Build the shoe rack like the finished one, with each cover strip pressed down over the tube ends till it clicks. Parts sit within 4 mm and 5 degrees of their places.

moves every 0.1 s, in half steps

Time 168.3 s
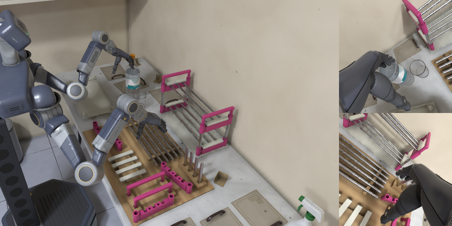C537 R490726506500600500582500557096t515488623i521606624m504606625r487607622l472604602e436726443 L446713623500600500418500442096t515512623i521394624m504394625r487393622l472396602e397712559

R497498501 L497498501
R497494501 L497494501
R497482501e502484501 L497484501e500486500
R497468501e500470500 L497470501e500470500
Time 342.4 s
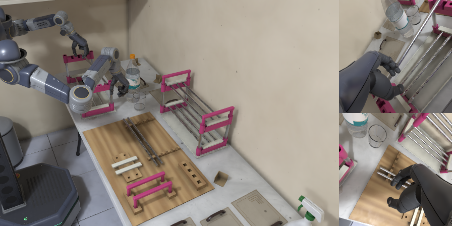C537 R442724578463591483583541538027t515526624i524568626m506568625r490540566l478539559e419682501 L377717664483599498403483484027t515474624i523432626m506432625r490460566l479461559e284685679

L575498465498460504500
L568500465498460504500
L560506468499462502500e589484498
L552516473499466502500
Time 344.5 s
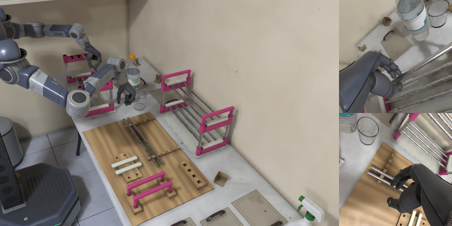C537 R451733572466593483583538541027t515526624i524568626m506568625r490540566l478539559e417685497 L396729656482598489417479448016t515469624i523439626m506438626r490460566l479461559e310687678

R560560454505494494500 Lt500496500i500506500m500505500
R560560454503494493500 Lt500494500i500507500m500506500
R559560456503496493500 Lt500499499i500501499m500505500
R561560457503496493500 Lt500496499i500504499m500501499
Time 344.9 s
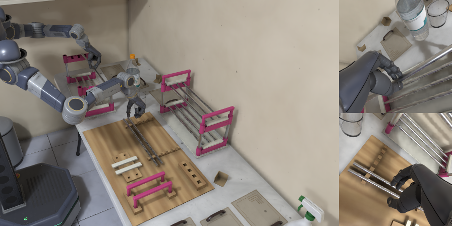C537 R466749561471595485583533545027t515526624i524568626m506568625r490540566l478539559e413690494 L396730656482598489417479448010t515469625i524443626m506444626r490460566l479461559e311687678

R561560457503494493500e494514504 Lt501491497i499505498m500502498r500500499l500500499
R556560459502494495500 Lt501487496i499507498m500503498r500500497l501500497
R551558464502496495500
R536550472502498495500 Lr500500497
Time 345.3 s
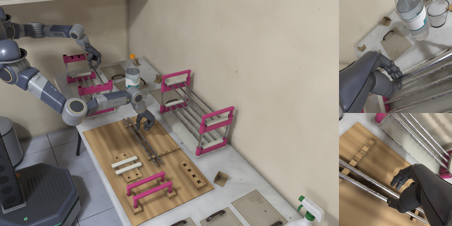C537 R479762553475596485582529549027t515526624i524568626m506568625r490540566l478539559e412694496 L396730656482598489417479448009t514467624i524444626m507442626r490460563l479461557e311687678

R521538483 L497498501t502489497r500500497l501500498
R507520494 Lm499505497l500500498
R498506499501500498500 L497494501r500500497l500500498
L498476499r500500497l500500498
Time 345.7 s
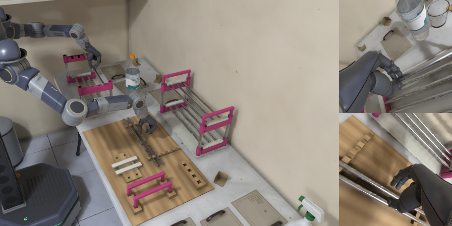C537 R481766552476596486583528549027t515526624i524568626m506568625r490540566l478539559e411696497 L396729656482598489417479448009t514467625i524444626m506443625r490460560l479460554e310687678

L498458499499502502500e512472508
L499458497494504508500m500504498r500499497l500499498
L501470498492506514500
L503490499490508517500
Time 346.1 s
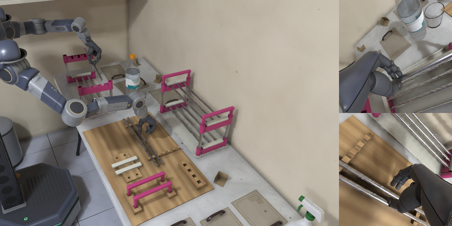C537 R481766552476596486583527549027t515526624i524568626m506568625r490540566l478539559e411696497 L396722656475596486417471452009t514467625i524444626m506442625r490459557l479460552e314681679

L502506501489510519500t503489497r500499499l500499499
L500520500491508516500
L498528499493506510500
L498520499r499498499l500499499
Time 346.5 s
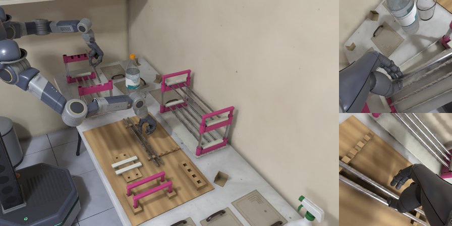C537 R481766552476596486583527549027t515526624i524568626m506568625r490540566l478539559e411696497 L396726656464592482418460459009t515467625i525444626m506443625r490459556l478459551e318681678

L498506499499500502500
hold
hold
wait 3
R497496501 L497498501
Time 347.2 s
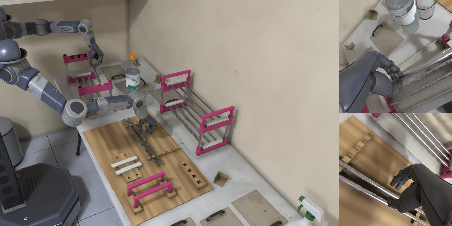C537 R481766552476596486583527549027t515526624i524568626m506568625r490540566l478539559e411696497 L396727656464591481419459459009t515467625i525444626m506442625r490457556l478458551e319682678

hold
hold
hold
L498500505504494502500
L496502509507488503500
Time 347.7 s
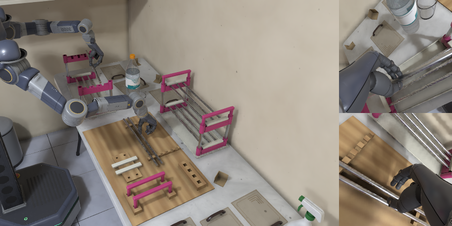C537 R481766552476596486583527549027t515526624i524568626m506568625r490540566l478539559e411696497 L396727656463591482420459457009t515467625i525444626m506442625r490457556l478458551e319681678

L498504505505490502500
L499504502i498508497m500504499
L498510499
L497516497502500501500
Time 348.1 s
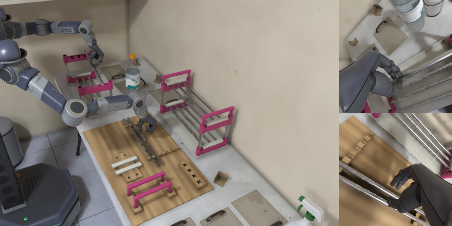C537 R481766552476596486583527549027t515526624i524568626m506568625r490540566l478539559e411696497 L396728657463591482422459452009t515467625i524444626m507442625r490457556l478458551e319682678

L500516496
L501510492501500498500e505500498
L501512494495500496500e496504500
L498512499493500497500
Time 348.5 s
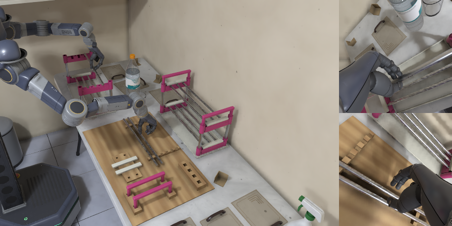C537 R481766552476596486583527549027t515526624i524568626m506568625r490540566l478539559e411696497 L397731656464591482422460453009t515467625i524444626m507443626r490457556l478458551e319683677

L497508503495500498500
hold
hold
hold
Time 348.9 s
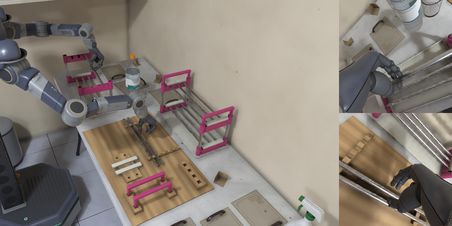C537 R481766552476596486583527549027t515526624i524568626m506568625r490540566l478539559e411696497 L396733656465591480421459454009t515467625i524444626m507443626r490457556l478458551e318684677

R498518499 L496506498t502494499i499504499m500502499
R498534499 L496512500t501500500i500501500m500501500
R496526500 Lt500501500i500498500m500498500
Lt500502500i500497500m500497500
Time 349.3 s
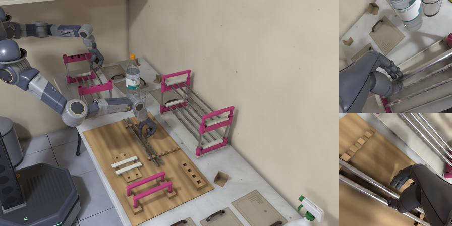C537 R481770552476596486583528549027t515526624i524568626m506568625r490540566l478539559e411698499 L396734656465591480421459453010t515469625i525444626m507443626r490457556l478458551e318685677

L497500501t500503500i500496500m500495500
R498498499 Lt500507500i500490500m500492500r500501502l500501501
L498494499t500505499i499490499m500492500r501503503l501503503
L498488499r500501505l501502506
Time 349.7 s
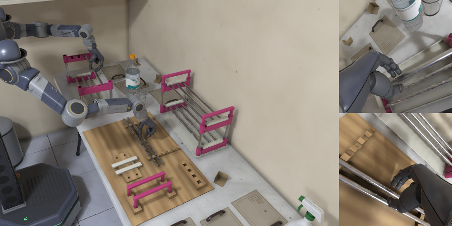C537 R481771552476596486583527549027t515526624i524568626m506568625r490540566l478539559e411698499 L396734657465591480421459453022t515473625i524437626m507436625r490458557l478458551e318685677

L498476499r500501504l501501504
L498464499i500499500r500499505l500500502
L498460499r500501505l500500502
L498464499
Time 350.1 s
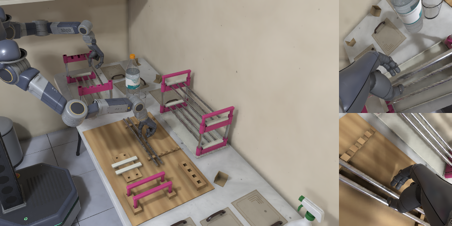C537 R481771552476596486583527549027t515526624i524568626m506568625r490540566l478539559e411698499 L396727657465591480421460453028t515475624i524432625m507432626r490459563l478460556e318682678

L498478499i500501500r500500502
Lr500500501l500500502
hold
hold
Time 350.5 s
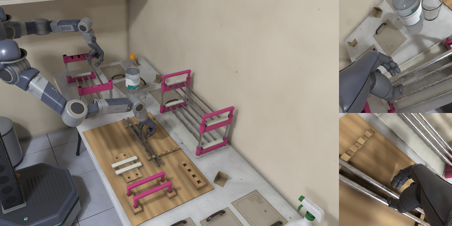C537 R481771552476596486583527549027t515526624i524568626m506568625r490540566l478539559e411698499 L396725657465591480421459454028t515475624i524432625m507432626r490460566l478460559e319681678

R499512497t500506500i500494500m500496500 L503486523l501500501
R497526497 L511474549
R496526498i500494500m500496500 L517478575e506474505
R498518499t500505500i500494500m500495500e504500511 L519490596e507476503
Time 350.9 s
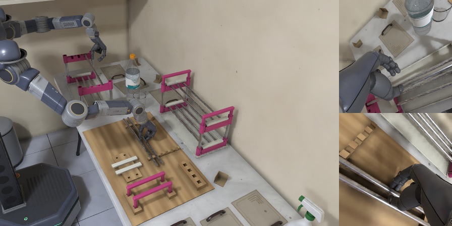C537 R481775552476596486583527549017t515531625i524562626m506564625r490540566l478539559e410700500 L399721666465591480421459454028t515475624i524432625m507432626r490460566l479460559e320677679

R498510499t500504500i500494500 L514496607e508482501
Rt500505500i500498500m500495500 L506498608e509486500
Rt500501500m500495500 L496500608e509488500
Rm500495500 L486498605e504486500
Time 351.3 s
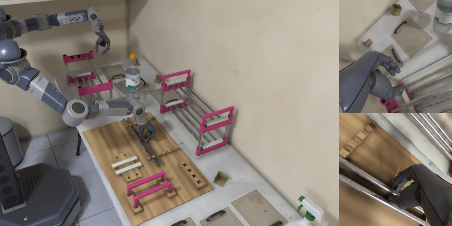C537 R481777552476596486583527549011t515534625i524560626m506559626r490540566l478539559e411699500 L400721693465591479422459454028t515475624i524432625m507432626r490460566l479460559e321674679

Rt500505498i499494498m500499499 L471498603e499488502
Rt501510497i499492498m500497498r500500498l501501498 L458500599e494490504
Rt501511497r500500497l501501497 L443500593e482490507
Rt501510497 L431498585
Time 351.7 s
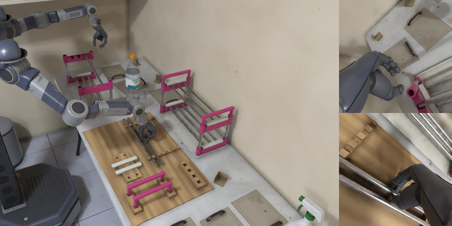C537 R481777552476596486583527549009t515535624i524558626m506559625r490540564l479539558e411699501 L393721712465591479421459454028t515475624i524432625m507432626r490460566l479460559e318671680

Rm500497498r500500497l501500497 L421498574
Rm500496498r500500497 L412498564
Rt501509498l500500498 L404500553
R496494498r500500497l500500498 L401500546
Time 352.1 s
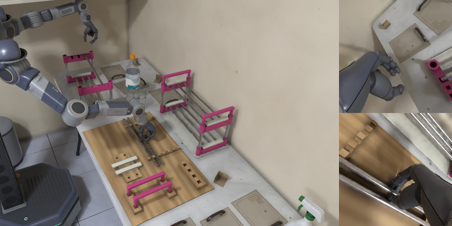C537 R481777552476596486583527549009t515535625i524558626m506559625r490540561l479540554e411699501 L371721728465591479421459453028t515475624i524432625m507432626r490460566l479460559e307672683

R496470500500498500500 L398502538e436506506
R492446503500494500500r500501497l500501498 L401504530e434506501
R482432516500484500500 L421512520e451512498
R469430530499474502500 L448520509e469510497
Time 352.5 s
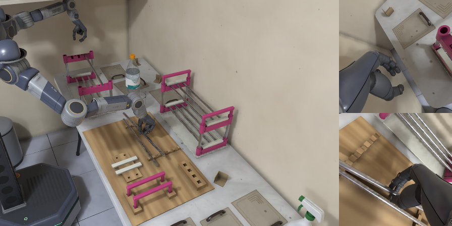C537 R479767553477596485580527554009t515535625i524558626m507559625r490540558l479540552e411696497 L354723734465591479421459453028t515475624i524432625m507432626r490460566l479460559e293674683

R462434540499466502500r499501499l500501499 L474516504e487506499
R459438543499462502500
R457438542499462502500
R457436542499462502500r500501499l500501499
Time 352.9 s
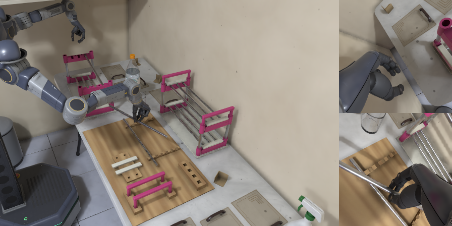C537 R469752563482596477560529575009t515535625i524558626m507559625r490541557l478541552e413692495 L351725735465591479421459454028t515475624i524432625m507432626r490460566l479460559e291675683

R455434541499462502500
R454436543497462501500e519468517
R456438544497462501500e520466520
R457438542499462502500e518470523
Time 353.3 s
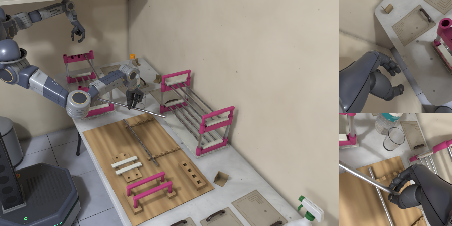C537 R460738573489595472535530588009t515535625i524558626m507559625r490542556l478542551e416686498 L351725735465591479421459454028t515475624i524432625m507432626r490460566l479460559e291675683

R455438541499462502500e516474527
R455436541499462502500e517468530
R455436541497462501500
R455436541497462501500
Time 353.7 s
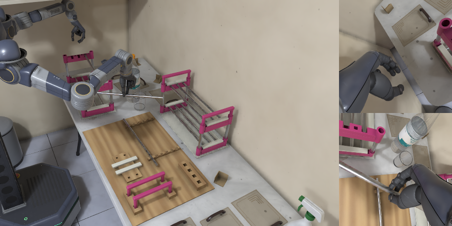C537 R451724582498595468508532594009t515535625i524558626m507559625r490542556l478542551e420679503 L351725735465591479421459454028t515475624i524432625m507432626r490460566l479460559e291675683

R455438541499462502500
R456438540499462502500
R456438540498462499500
R456436540498462499500e510460551
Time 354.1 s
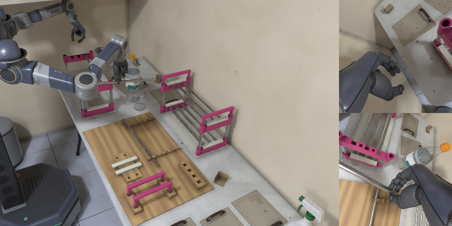C537 R442711592507594468481533592009t515535625i524558626m507559625r490542556l478542551e423673512 L351725735465591479421459454028t515475624i524432625m507432626r490460566l479460559e291675683

R456436540498462499500e508458552
R456438540498464499500e504462554
R456438540497464501500e500464555
R456438540499462502500e498460558
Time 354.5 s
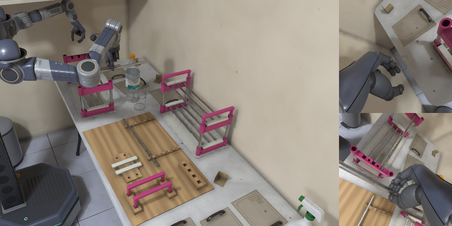C537 R434699600515594469459534584009t515535625i524558626m507559625r490542556l478542551e424664524 L351725735465591479421459454028t515475624i524432625m507432626r490460566l479460559e291675683

R456442540500462500500
R457450538498462499500
R457466538498462499500t502510497r500501499
R455482537498462499500
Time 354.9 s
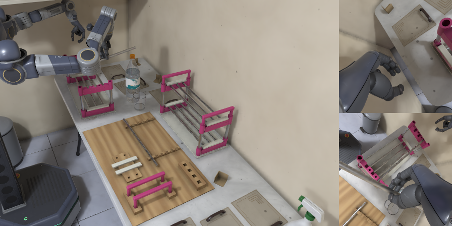C537 R424688610525594475434535566009t515535625i524558626m507559625r490542556l478542551e422657536 L351725735465591479421459454028t515475624i524432625m507432626r490460566l479460559e291675683

R457494538499462497500
R457502538501462498500
R457518538500462500500e482498549
R457532538498462499500
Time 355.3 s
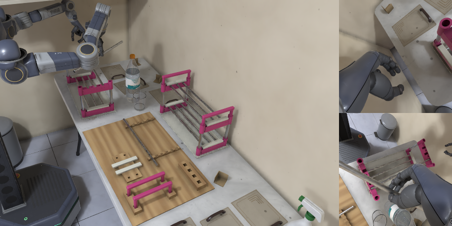C537 R415690620532593482418537544009t515535625i524558626m507559625r490543555l478542551e418657547 L351725735465591479421459454028t515475624i524432625m507432626r490460566l479460559e291675683

R457540538499464497500
R455542537501462498500
R458542536501462498500
R458542536501462498500
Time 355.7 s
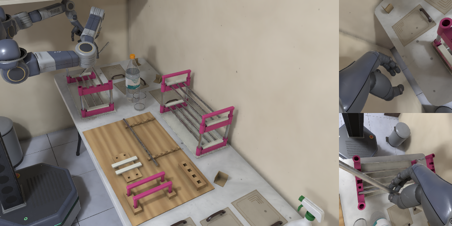C537 R407699628537593491410538522009t515535625i524558626m507559625r490543555l478542551e414660557 L351725735465591479421459454028t515475624i524432625m507432626r490460566l479460559e291675683

R458542536501462498500
R458542536501462498500
R458544536501462498500
R457542538501462498500
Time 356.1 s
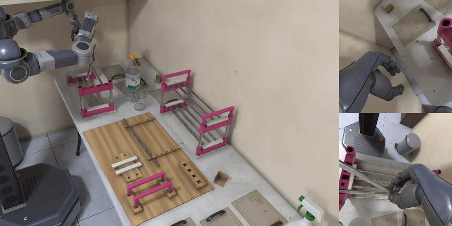C537 R398708637539592502408539495009t515535625i524558626m507559625r490543555l478542551e407664566 L351725735465591479421459454028t515475624i524432625m507432626r490460566l479460559e291675683

R457542538501462498500e457504547
R460542537501462498500
R460540535501464498500
R462542531503466499500
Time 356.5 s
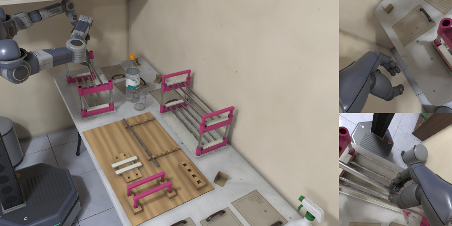C537 R389718646538592513414540470009t515535625i524558626m507559625r490543555l478542551e397666576 L351725735465591479421459454028t515475624i524432625m507432626r490460566l479460559e291675683

R472544523503474499500
R484542512501484498500
R491524505
R496506498500498500500
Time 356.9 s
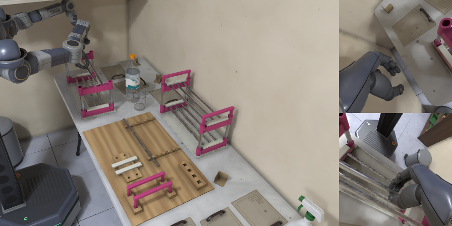C537 R385726651537591518419541459009t515535625i524558626m507559625r490543555l478542551e391669580 L351725735465591479421459454028t515475624i524432625m507432626r490460566l479460559e291675683

hold
hold
R500498496
hold
R501498494 L500498496
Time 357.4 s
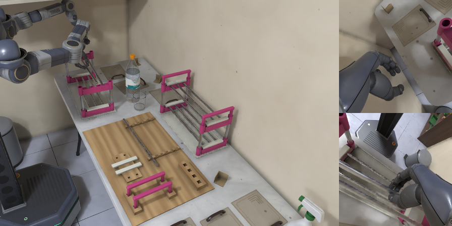C537 R385726651536591519419541458009t515535625i524558626m507559625r490543555l478542551e391669580 L351725735465591479421459454028t515475624i524432625m507432626r490460566l479460559e291675683

R501498492
hold
L498498495
Rt503510497
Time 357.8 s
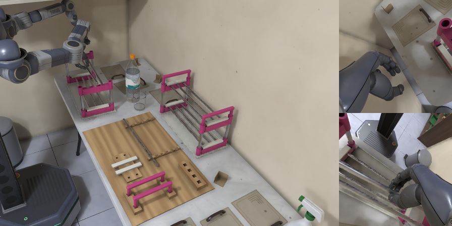C537 R385726650536591518419541458009t515535625i524558626m507559625r490543555l478542551e392669580 L351725734465591479421459454028t515475624i524432625m507432626r490460566l479460559e291675683

hold
R497500497500502500500
R497504497500504500500
R499508497502506501500
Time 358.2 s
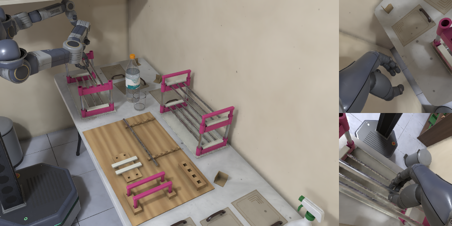C537 R385727650537591518418541459009t516535625i524558626m507559625r490543555l478542551e391669580 L351725734465591479421459454028t515475624i524432625m507432626r490460566l479460559e290675683

R499508497502506501500
R499504497500506500500
hold
R497498497
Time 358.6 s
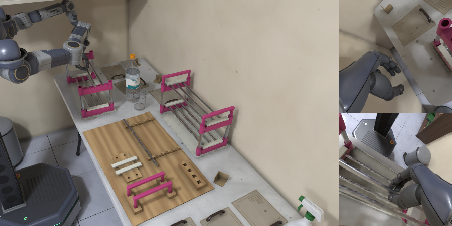C537 R385728650537591516417541463009t516535625i524558626m507559625r490543555l478542551e391670580 L351725734465591479421459454028t515475624i524432625m507432626r490460566l479460559e290675683

hold
hold
R499496497
R498496499502498501500
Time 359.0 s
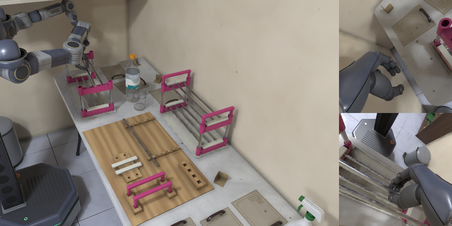C537 R385728651537591516417541463009t516535625i524558626m507559625r490543555l478542551e391670580 L351725734465591479421459454028t515475624i524432625m507432626r490460566l479460559e290675683

R496494498
R496494498502498501500
R497492501
R497494501502498501500
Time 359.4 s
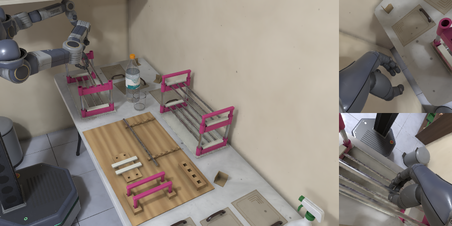C537 R385727651536591518417540462009t516535625i524558626m507559625r490543555l478542551e391670580 L351725734465591479421459454028t515475624i524432625m507432626r490460566l479460559e290675683

R499504497
R501514494504500500500
R501514492503500499500
R502510490
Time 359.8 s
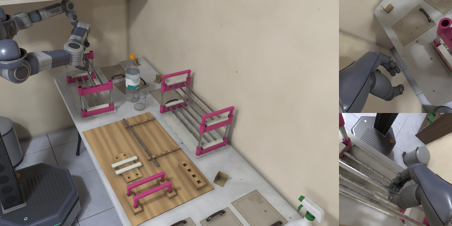C537 R385729651536591520417541462009t516535625i524558626m507559625r490543555l478542551e392671579 L351725734465591479421459454028t515475624i524432625m507432626r490460566l479460559e290675683

R501512494495500498500
R500514496493500497500
R496508498495500498500
hold
